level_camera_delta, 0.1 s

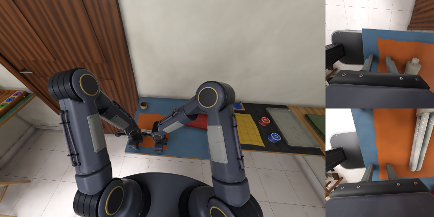R -18 734 297, 0 100 1, 11 -1 99, 38. L -160 734 312, 0 100 1, 11 -1 99, 38. Base. Camera 747, 0 76 64, 100 0 0

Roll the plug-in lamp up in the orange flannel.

R501505499499500500462 L500503500499500500462 B500500500
